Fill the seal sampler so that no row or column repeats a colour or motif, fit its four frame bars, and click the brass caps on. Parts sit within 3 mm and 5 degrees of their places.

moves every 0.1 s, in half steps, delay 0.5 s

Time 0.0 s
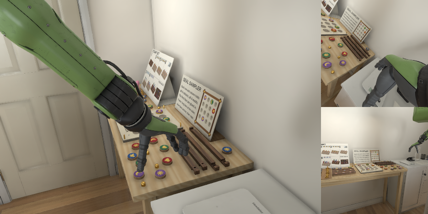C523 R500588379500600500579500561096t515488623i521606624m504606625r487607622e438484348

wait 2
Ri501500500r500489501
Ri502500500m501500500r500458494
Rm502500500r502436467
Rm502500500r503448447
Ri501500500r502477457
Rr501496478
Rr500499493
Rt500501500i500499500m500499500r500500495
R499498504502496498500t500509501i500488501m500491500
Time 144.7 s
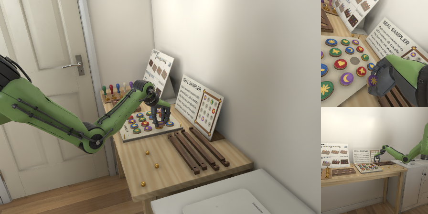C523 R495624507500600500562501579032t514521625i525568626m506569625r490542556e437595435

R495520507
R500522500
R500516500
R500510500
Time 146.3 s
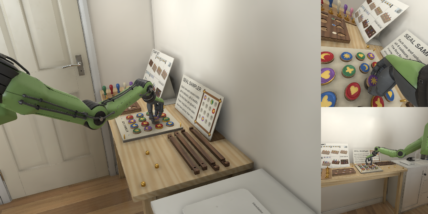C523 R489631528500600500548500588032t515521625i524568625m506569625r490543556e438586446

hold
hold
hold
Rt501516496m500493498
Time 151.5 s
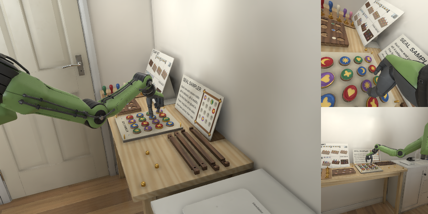C523 R489623528500600500548500588023t515521625i515573626m506544574r490540566e438585446

Rt500503500i500496499m500500499r499500500
Rt499498501i499502501m500500501r500500501
Rt500501500i500498500m500500499
Rt500500501i500502500m500500501
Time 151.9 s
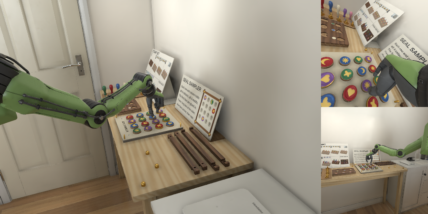C523 R489623528500600500548500588019t515522624i515569626m506544574r490540566e438585446

Rt500501500
hold
hold
hold
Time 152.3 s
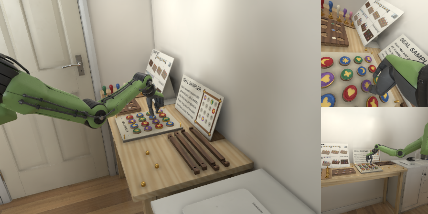C523 R489623528500600500548500588015t515525624i515566625m506543574r490540566e438585446

B501500497
B503500485
B507500467
R504500499 B511500451
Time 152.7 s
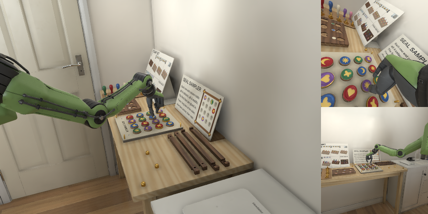C523 R489623528500600500548500588014t515526624i515567625m506544575r490540566e438585446

B513499443
R502502500 B512499444
B510500454
B507500469
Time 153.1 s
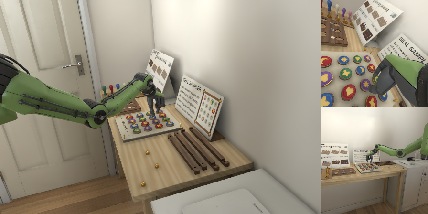C523 R494623524500600500551500586014t515526624i515567625m506544575r490540566e441585444

B503500485
R496498503
hold
R500500500
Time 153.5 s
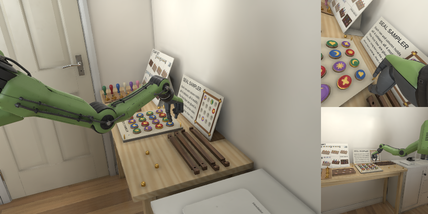C523 R516623503500600500565500576014t515526624i515567625m506544575r490540566e450585433

hold
R502500500
hold
hold
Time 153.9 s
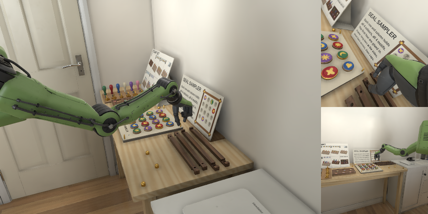C523 R520623498500600500567500574014t515526624i515567625m506544575r490540566e451585432

R508500490500506502500
R520502478503514504500
R532502465505522503500
R536502458507526505500
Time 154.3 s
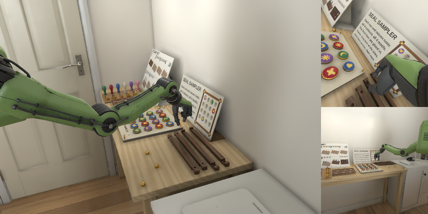C523 R521623498500600500567500574014t515526624i515567625m506544575r490540566e451585432

R541502453507528505500
R545502450507530505500
R546502448507532505500
R546500448507532505500
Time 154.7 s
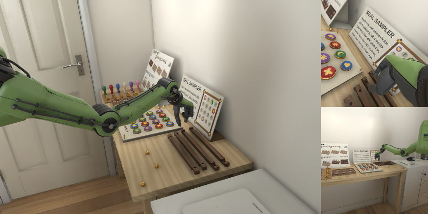C523 R523623495498600502573500569014t515526624i515567625m506544575r490540566e453585429

R544500448509530504500
R543500450509528502500
R536502458507524503500
R528502468504518501500
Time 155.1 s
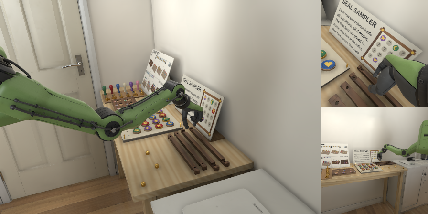C523 R533623485496600508586500551014t515526624i515567625m506544575r490540566e457586423

R515508483
R505512495
R500512498500500500500
R500510498
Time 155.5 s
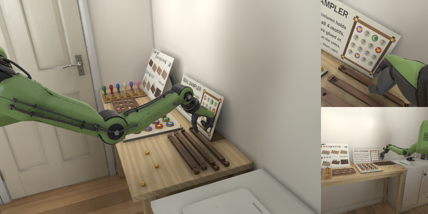C523 R542624475495599515595500531014t515526624i515567625m506544575r490540566e462585418

R500506500
R500504500
hold
R500500500
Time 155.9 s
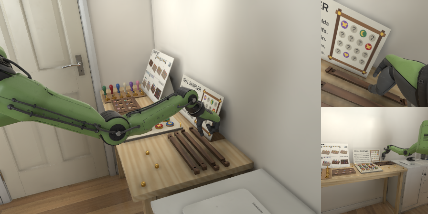C523 R545625472495598517597500525014t515526624i515567625m506544575r490540566e462585417

hold
hold
R500520500
R500540502
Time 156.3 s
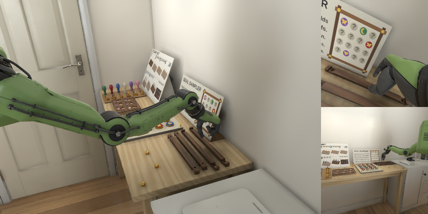C523 R545627472496598517597500525014t515526624i515567625m506544575r490540566e462585417

R498548502
R500540500
R500524500
R500506500
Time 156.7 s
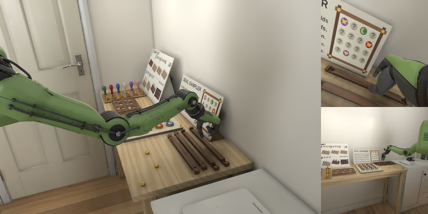C523 R545627472496598517597500525014t515526624i515567625m506544575r490540566e462585417

hold
hold
Rt500504500i500497500
Rt500505500
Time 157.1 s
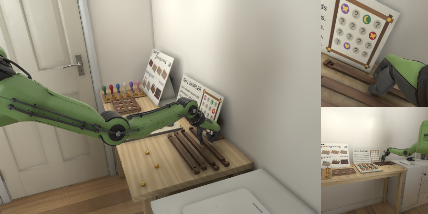C523 R545637472495598517597500525014t515526624i515567625m506544575r490540566e462585417

Ri500497500
Rt500504500i500496500
Rt500504500
Rt500504500i500496500
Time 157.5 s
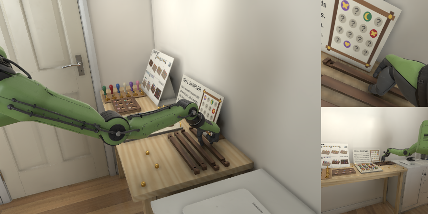C523 R545637472495598517597500525014t515526624i515567625m506544575r490540566e462585417

Rt500502499i500498499
Rt501508497i501492497m500500498r500500498
Rt501514495i502486495m500500497r500500497
Rt501517495i502485495
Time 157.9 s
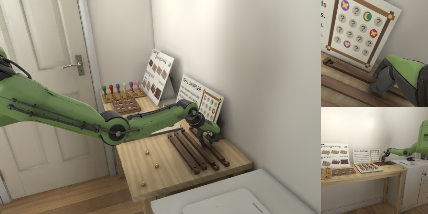C523 R545637472495598517597500525007t515531624i516563625m506544575r490540566e462585417

Rt501516495m500500497r500500497
Rm500500497r500500497
Rm500500497
Rm500500497r500500497
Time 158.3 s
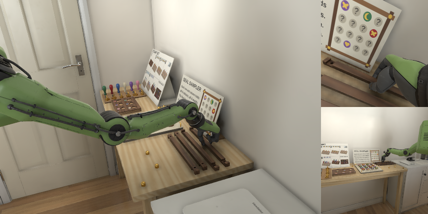C523 R545637472495598517597500525005t515533624i516561625m506544574r490540565e462585417

hold
Rm500500497r500497499
Rr500497499
hold
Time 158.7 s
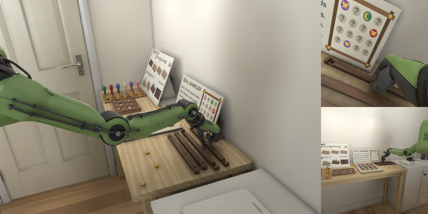C523 R545637472495598517597500525004t515534624i515561625m506544570r490540561e462585417

hold
hold
hold
hold
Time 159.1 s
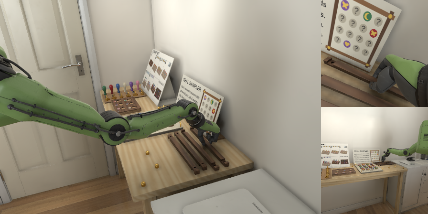C523 R545637472495598517597500525004t515534624i515561625m506544567r490539559e462585417

hold
hold
hold
R500482500
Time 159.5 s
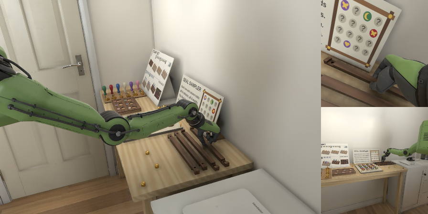C523 R545637472495598517597500525004t515534624i515561625m506544566r490538558e462585417

R500462500
R500444500
R498438500
R500444500
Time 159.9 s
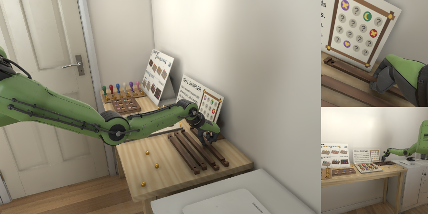C523 R545637472495598517597500525004t515534624i515561625m506544566r490537558e462585417

R500458500
R500476500
hold
hold
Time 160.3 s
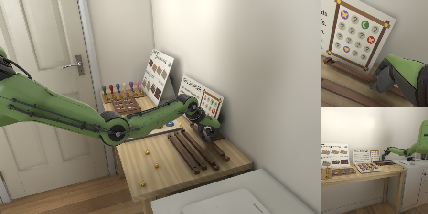C523 R545628472496598517597500525004t515534624i515561625m507544566r490537558e462585417

hold
B498500494
B494500484
B489500471
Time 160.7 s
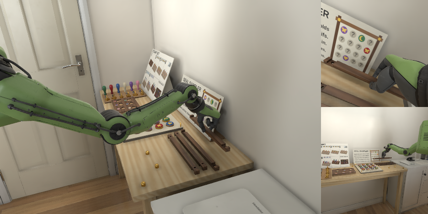C523 R545620472496599517597500525004t515534624i515561625m507544566r490537558e463584417

R497496496 B485501460
R497496496 B481501450
R499498496 B478501442
B475501436
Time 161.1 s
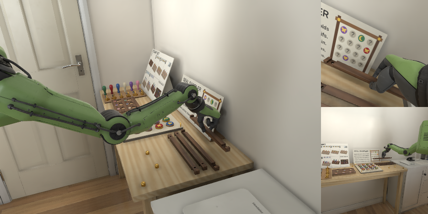C523 R545621470496599517597500524004t515534624i515561625m507544566r490537558e462584414

B473502429
B471502424
B470502424
B471502425
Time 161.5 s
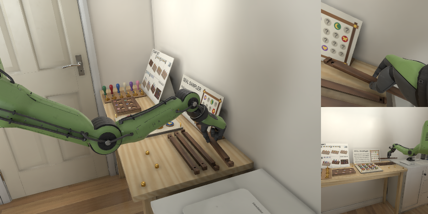C523 R546620441498599517599500511004t515534624i515561625m507544566r490537558e455584396

R500500500500502500500 B471502425
B472502428
B474502433
B478502441
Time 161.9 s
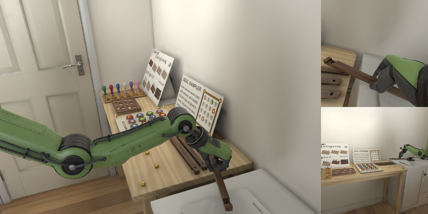C523 R538620395502599517599500489004t515534624i515561625m506544566r490537558e439584370

R501500504 B481501449
R503500504 B484501460
B487501469
B492501480
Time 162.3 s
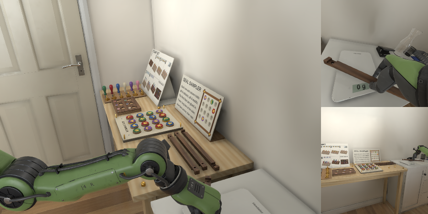C523 R519620350506598517594500466004t515534624i515561625m507544566r490537558e417584349

R500500502 B497500491
R505502503498498500500 B500500501
R505502503 B500500508
R500498500500500500500 B500500515
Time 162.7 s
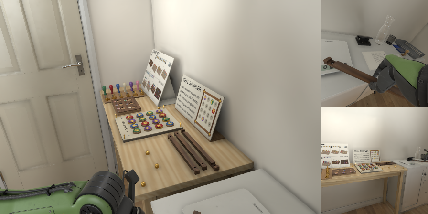C523 R502620325508598516588500453004t515534624i515561625m507544566r490537558e403584339

B500500521
R500500502 B500500527
B500500533
B500500538
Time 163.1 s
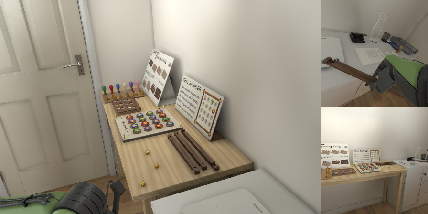C523 R499621322508599515588500452004t515534624i515561625m507544566r490537558e402584339

B500500544
B500500549
B500500554
R500498502 B500500559
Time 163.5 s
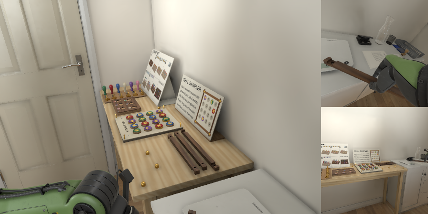C523 R504620334507598516591500458004t515534624i515561625m507544566r490537558e406584345

B500500563
B500500567
R498500502 B500500570
B500500574
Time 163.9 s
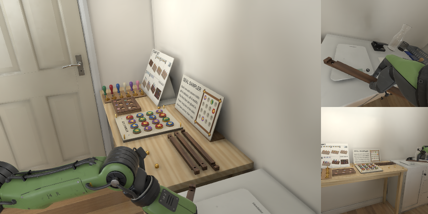C523 R512620360505598517596500471004t515534624i515561625m506544566r490537558e414584358

B500500577
B500500580
B500500581
B500500583
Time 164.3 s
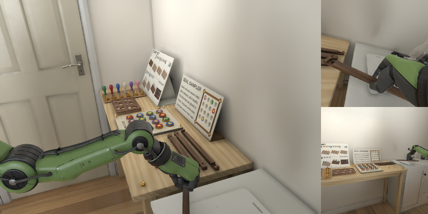C523 R516620398501598518600500490004t515534624i515561625m507544566r490537558e420584377

B500500584
B500500584
B500500584
B500500585
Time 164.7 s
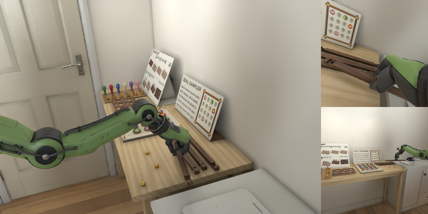C523 R511620443497598517599500514004t515534624i515561625m507544566r490537558e423584400

B500501584
B500501583
B500501581
B499501578
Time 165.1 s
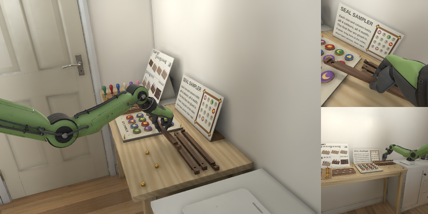C523 R494620489493598516592500539004t515534624i515561625m506544566r490537558e420584426

B499501575
B500501573
B500501570
B500501566
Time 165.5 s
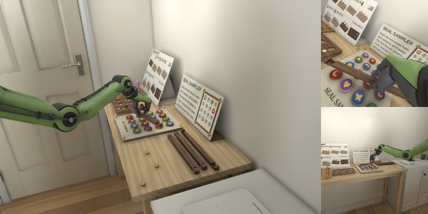C523 R466620529489598514579500561004t515534624i515561625m506544566r490537558e410584449

B500501561
B500501556
B499501551
R500500500 B499501547
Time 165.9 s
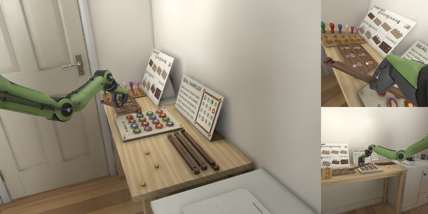C523 R433620558486598511563500577004t515534624i515561625m507544566r490537558e397584467

B500501542
R500498500 B500501536
B500501530
R502498500 B500501524
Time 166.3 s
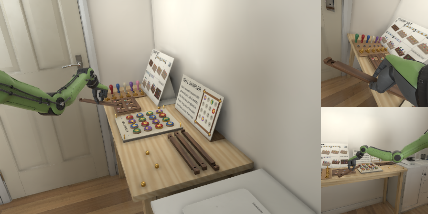C523 R402620575485598508548500588004t515534624i515561625m506544566r490537558e385584478

B499501518
R502500498 B499501511
B500501506
hold
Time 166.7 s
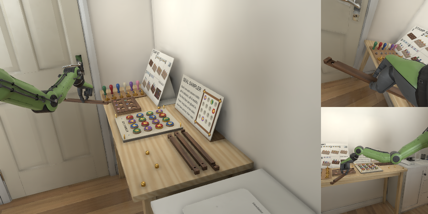C523 R380620583484598506537500593004t515534624i515561625m507544566r490537558e375584485

hold
hold
R500498500
hold
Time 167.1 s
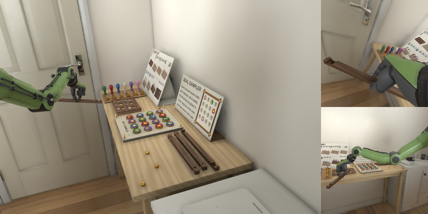C523 R372620585484598506533500595004t515534624i515561625m507544566r490537558e372584486

hold
R520500488500506500500 B500500500
R544500475500512500500
R566502462500520500500
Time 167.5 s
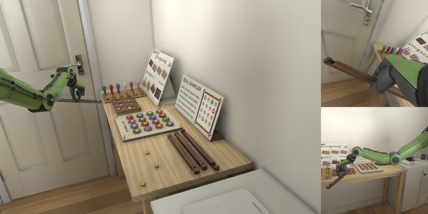C523 R372620585484598506533500595004t515534624i515561625m507544566r490537558e372584487

R581502455500526500500
R590502451498530500500
R594502448498532500500
R593502446498534500500
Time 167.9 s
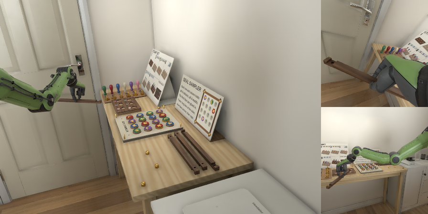C523 R375620584484598506536500593004t515534624i515561625m507544566r490537558e375587484

R593502446498534500500
R594502448498536500500
R592502451498536500500
R588502451500536500500
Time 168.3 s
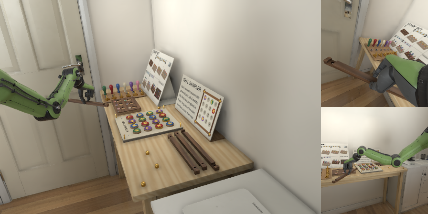C523 R393621574485598509554501584004t515534624i515561625m506544566r490537558e385593476

R584502450500536500500
R578500451498536500500
R575500450498538500500
R569500449498538500500
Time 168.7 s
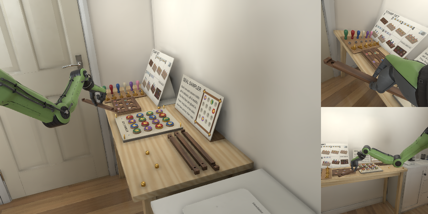C523 R413621563487598512574502567004t515534624i515561625m506544566r490537558e397595469

R563500448500536500500
R559498447500536500500
R552498446498536500500
R549498449498536500500
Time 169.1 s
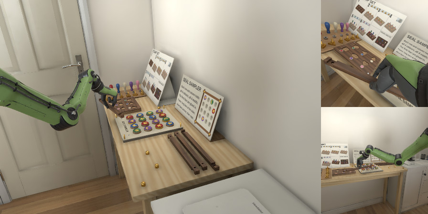C523 R431622553490598515590502544004t515534624i515561625m506544566r490537558e407594463

R547500452500536500500
R546498454500536498500
R542498455500536500500
R540500457498536500500
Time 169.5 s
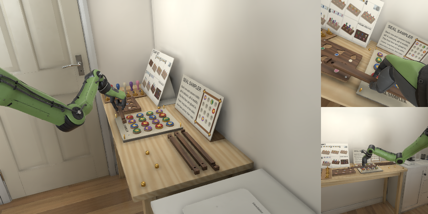C523 R445622542494598517598503517004t515534624i515561625m507544566r490537558e414592457

R541500459498536500500
R539498461500536498500
R535498462500536498500
R533498463500536500500
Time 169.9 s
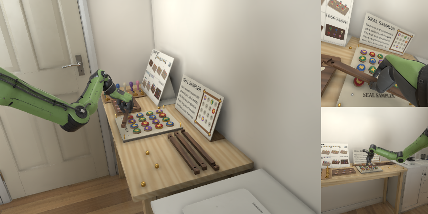C523 R455622532499598518599503490004t515534624i515561625m507544566r490537558e419590454

R534498465500536500500
R532498465500536500500
R532498465500536500500
R532500467500536500500
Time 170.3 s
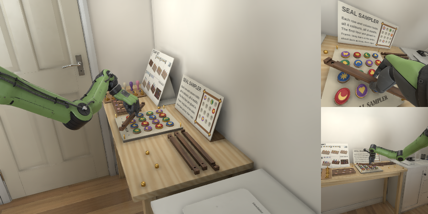C523 R464622524504598517593502463004t515534624i515561625m507544566r490537558e423587453

R530498467500536500500
R530498465500538500500
R532498465500536500500
R534500467500534500500
